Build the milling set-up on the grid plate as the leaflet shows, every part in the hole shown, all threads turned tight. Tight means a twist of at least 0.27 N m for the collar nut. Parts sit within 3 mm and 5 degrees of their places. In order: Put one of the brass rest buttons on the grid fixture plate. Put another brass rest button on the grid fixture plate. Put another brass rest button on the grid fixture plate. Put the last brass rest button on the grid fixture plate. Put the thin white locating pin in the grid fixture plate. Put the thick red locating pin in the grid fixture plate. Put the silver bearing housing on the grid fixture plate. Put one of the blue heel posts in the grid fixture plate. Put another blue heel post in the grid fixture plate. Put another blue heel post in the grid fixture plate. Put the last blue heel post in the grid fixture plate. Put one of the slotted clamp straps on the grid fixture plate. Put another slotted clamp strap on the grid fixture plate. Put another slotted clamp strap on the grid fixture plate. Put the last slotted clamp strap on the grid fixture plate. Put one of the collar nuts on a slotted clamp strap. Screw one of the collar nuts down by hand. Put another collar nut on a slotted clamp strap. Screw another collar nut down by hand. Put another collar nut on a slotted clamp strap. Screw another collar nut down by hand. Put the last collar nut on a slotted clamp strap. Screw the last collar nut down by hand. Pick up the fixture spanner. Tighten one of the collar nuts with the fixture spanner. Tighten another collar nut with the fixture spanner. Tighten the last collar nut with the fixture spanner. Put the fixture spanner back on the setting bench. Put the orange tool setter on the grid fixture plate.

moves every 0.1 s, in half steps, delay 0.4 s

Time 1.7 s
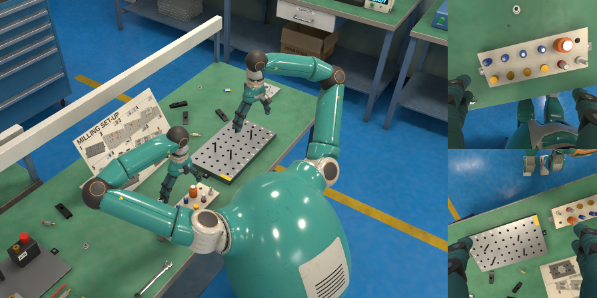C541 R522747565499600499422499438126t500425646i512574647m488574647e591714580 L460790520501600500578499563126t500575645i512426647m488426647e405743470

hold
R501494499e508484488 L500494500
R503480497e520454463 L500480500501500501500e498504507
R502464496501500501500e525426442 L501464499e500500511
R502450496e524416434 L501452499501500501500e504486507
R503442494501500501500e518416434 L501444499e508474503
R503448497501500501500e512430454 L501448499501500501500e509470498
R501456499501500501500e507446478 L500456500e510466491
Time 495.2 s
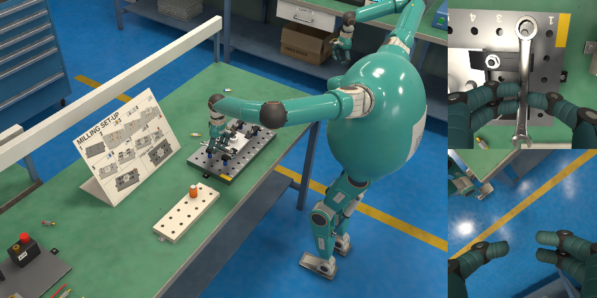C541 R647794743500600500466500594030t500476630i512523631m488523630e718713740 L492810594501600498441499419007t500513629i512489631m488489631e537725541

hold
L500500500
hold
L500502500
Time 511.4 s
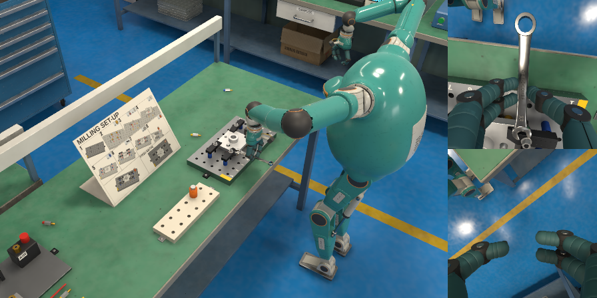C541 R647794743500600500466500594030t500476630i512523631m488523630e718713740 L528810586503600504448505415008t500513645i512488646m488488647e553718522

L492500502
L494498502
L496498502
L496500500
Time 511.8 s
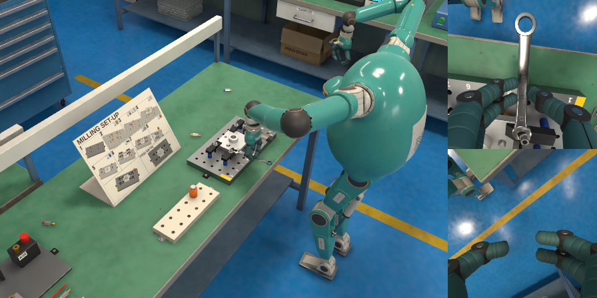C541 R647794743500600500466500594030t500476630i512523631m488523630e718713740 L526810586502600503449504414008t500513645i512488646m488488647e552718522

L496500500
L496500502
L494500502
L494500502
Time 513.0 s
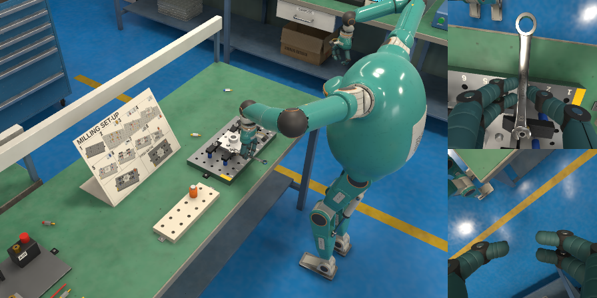C541 R647794743500600500466500594030t500476630i512523631m488523630e718713740 L522810587502600503449504414008t500513645i512488646m488488647e550719524

L494500492500516500500
L490500484500530500500
L486498482500534500500
L486498482500534500500
L484500484500534500500
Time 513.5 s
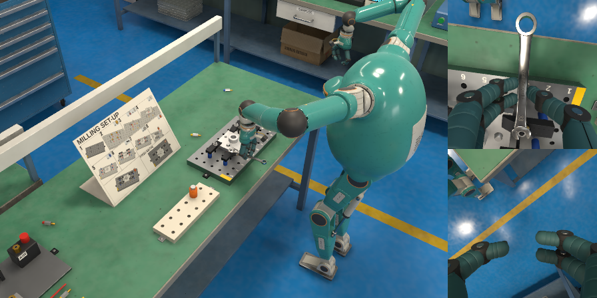C541 R647794743500600500466500594030t500476630i512523631m488523630e718713740 L521810587502600503447504415008t500513645i512488646m488488647e550720524

L482500484500534500500
L482500486500534500500
L482500486500534502500e498494504
L480500488500536502500
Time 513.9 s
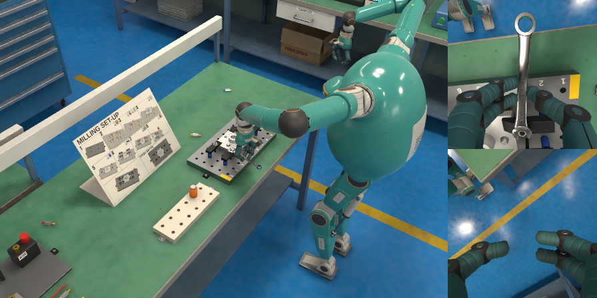C541 R647794743500600500466500594030t500476630i512523631m488523630e718713740 L518810583503600503427504432008t500513645i512488646m488488647e551719523

L478498490500534500500
L480498492500534500500
L480500492500532500500
L486500496500520500500
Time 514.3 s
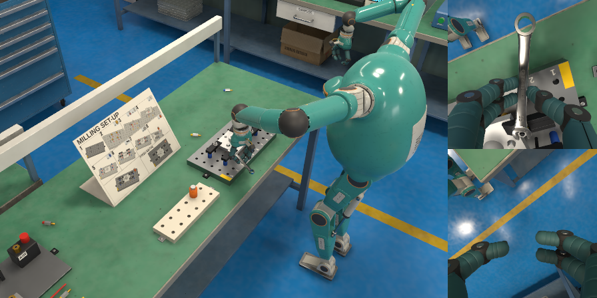C541 R647794743500600500466500594030t500476630i512523631m488523630e718713740 L514810580503600502411504454008t500513645i512487646m488488647e551719523

hold
hold
L490498498500512502500
L482500496500524502500
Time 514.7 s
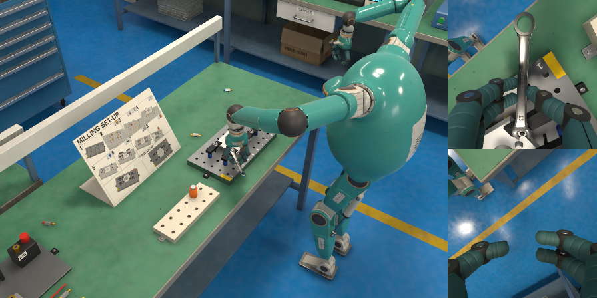C541 R647794743500600500466500594030t500476630i512523631m488523630e718713739 L510810578504600501403504477008t500513645i512487647m488487647e550719524

L480500498500528500500
L480500498498528500500
L480498498500528502500
L480498500500528502500i500511496m500511496
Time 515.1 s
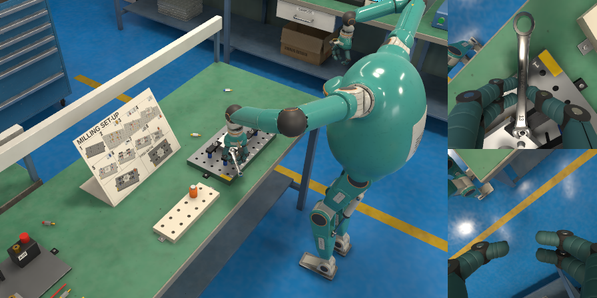C541 R647794743500600500466500594030t500476630i512523631m488523630e718713739 L509810578503600501401504484008t500513645i512487647m488487647e549719525

L480500502500528500500
L480500502500526500500
L484498502500516502500
hold
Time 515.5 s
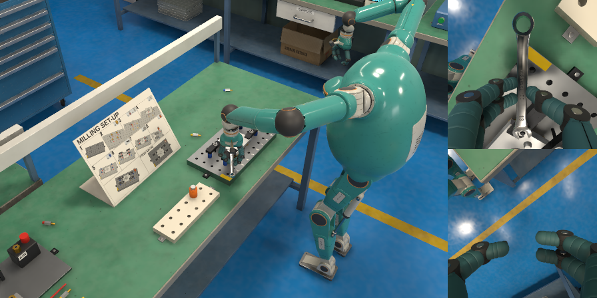C541 R647794743500600500466500594030t500476630i512523631m488523630e718713740 L505810578503600500400503506008t500513645i512487647m488487647e548720526

hold
hold
L488500502500512500500
L480500504500526500500
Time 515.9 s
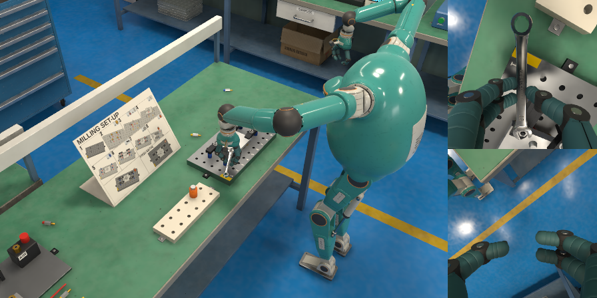C541 R647794743500600500466500594030t500476630i512523631m488523630e718713740 L502810578503600499402504522008t500512645i512486647m488487647e546721528

L476498506500530502500
L478498506500528502500
L484498506500518500500t500490496i500513495m500512495
hold
L494498502
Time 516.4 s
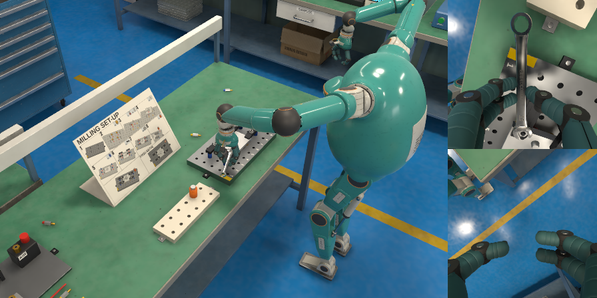C541 R647794743500600500466500594030t500476630i512523631m488523630e718713739 L501810578504600498405504531008t500512645i512486647m488487647e545722529

hold
L496498502502498502500
L504500500502484502500
L510500496500472502500
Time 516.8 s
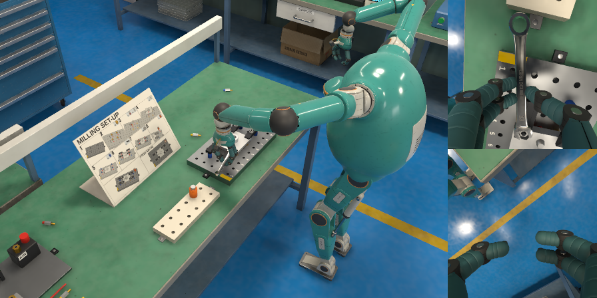C541 R647794743500600500466500594030t500476630i512523631m488523630e718713740 L498810579504600497410505544008t500512645i512486647m488487647e544723530

L510500498500480500500
L506500500500492500500
hold
L500498500i500510496
hold
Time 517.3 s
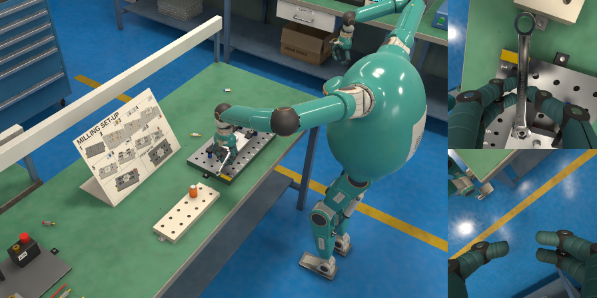C541 R647794743500600500466500594030t500476630i512523631m488523630e718713739 L499810579503600498406503534008t500513645i512488647m488487647e545722529

L500498498
L500500496
L500500494
L500500492
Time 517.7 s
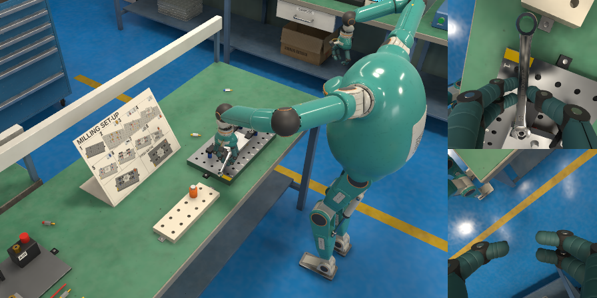C541 R647794743500600500466500594030t500476630i512523631m488523630e718713740 L500810578503600498405503531008t500513645i512488647m488488647e545722529

L500498492
L500498490
L500500490
L500500488
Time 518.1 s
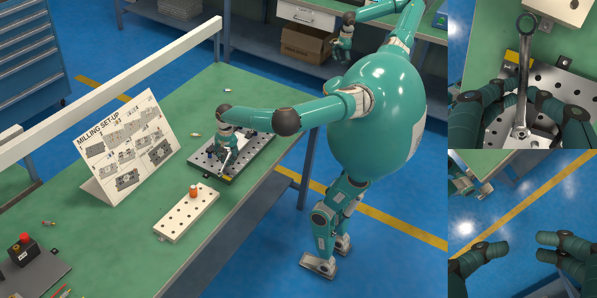C541 R647794743500600500466500594030t500476630i512523631m488523630e718713740 L500810578503600498405503531008t500513645i512488647m488488646e546722528

L500500488
L500498490
L500498490
L500500492
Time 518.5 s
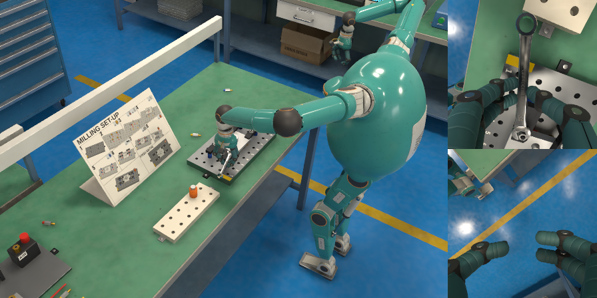C541 R647794743500600500466500594030t500476630i512523631m488523630e718713740 L500810576503600498405503531008t500513645i512488647m488488646e546722527

hold
hold
hold
L500480502
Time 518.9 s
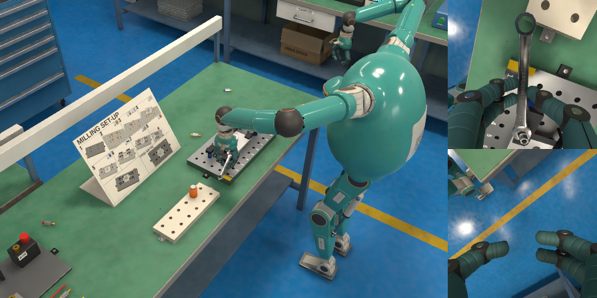C541 R647794743500600500466500594030t500476630i512523631m488523630e718713740 L500810573503600498405503531008t500513645i512488647m488488646e548721526

L498462508500504500500
L493464540500520500500
L487478576500536500500e465504545
L482490594500542500500e453506563
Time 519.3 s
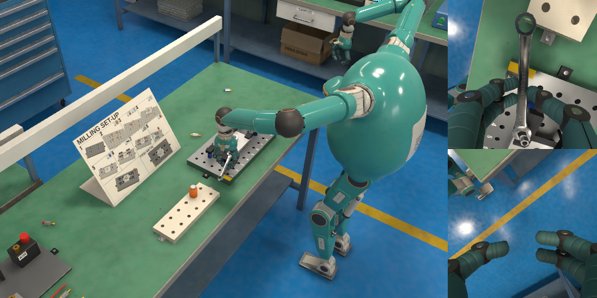C541 R647794743500600500466500594030t500476630i512523631m488523630e718713740 L500810573503600498405504531008t500513645i512488647m488488646e548721526

L480494598500544500500e453514567
L482498598500546500500e455520571
L482498596500546500500
L482498598500544500500
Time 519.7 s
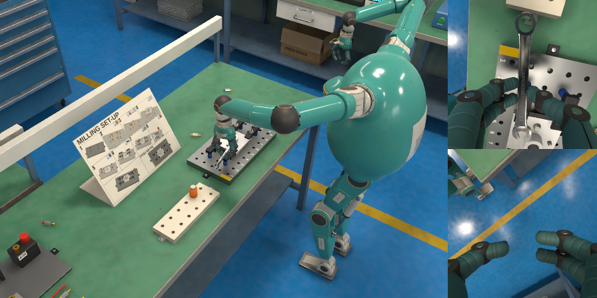C541 R647794743500600500466500594030t500476630i512523631m488523630e718713740 L498803584502600498412503548008t500513645i512488647m488488646e545721530

L482502598498544500500
L482506598500546500500
L484512592500542500500
L487524566500530500500
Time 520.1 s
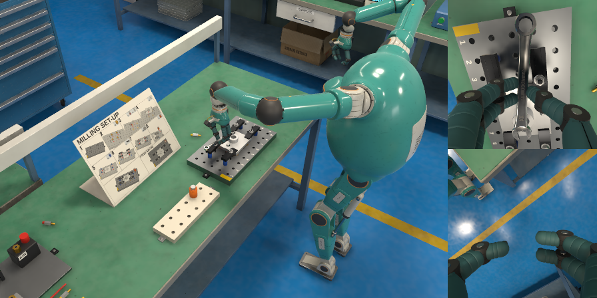C541 R647794743500600500466500594030t500476630i512523631m488523630e718713739 L493802606502600497434504575008t500513645i512488647m488488646e535724546

L493532540500520500500
L496524516
L498508504
L500500500
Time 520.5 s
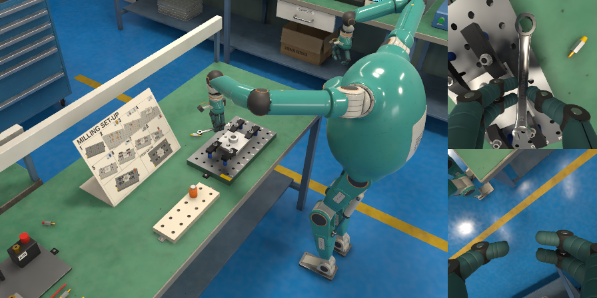C541 R647794743500600500466500594030t500476630i512523631m488523630e718713739 L490805627501600495462505592008t500513645i512488647m488488646e529729565

hold
hold
hold
L500502500
hold
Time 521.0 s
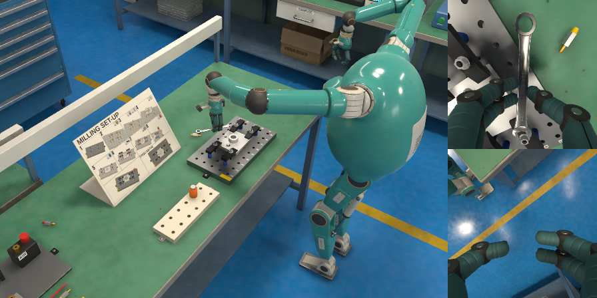C541 R647794743500600500466500594030t500476630i512523631m488523630e718713739 L489809630501600495467505594008t500513645i512488647m488488646e528732572

L500502500
hold
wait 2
L502500500
L506504502500502500500
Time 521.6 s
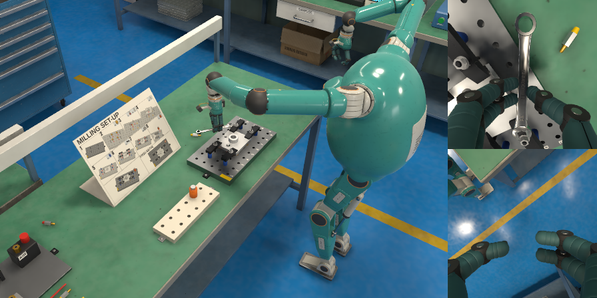C541 R647794743500600500466500594030t500476630i512523631m488523630e718713739 L489809630501600495467505594008t500513645i512488647m488488646e528733571

L508504504
L508502506
L508500506
L506500504
L504500502
L504500502
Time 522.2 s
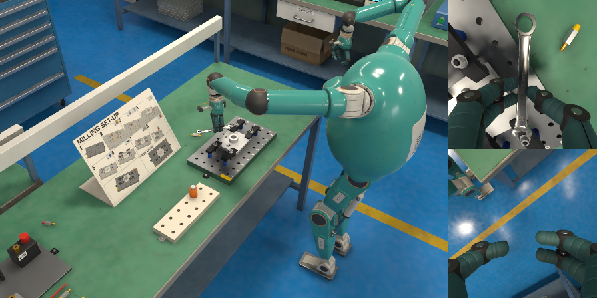C541 R647794743500600500466500594030t500476630i512523631m488523630e718713739 L490810631501600495468505595008t500513645i512488647m488488646e528733571

L504500504
L504498504
L504498504
L504500502
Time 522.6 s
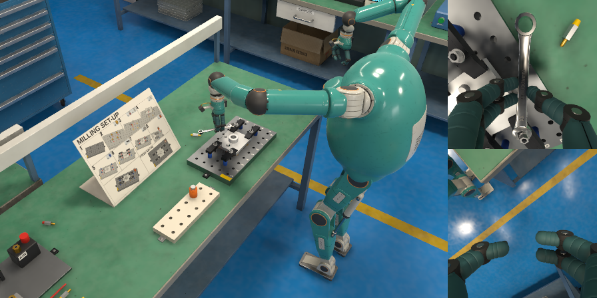C541 R647794743500600500466500594030t500476630i512523631m488523630e718713739 L492810632501600495468505595008t500513645i512488647m488488646e528733571

L506500504
L506502504
L508502506
L508502506
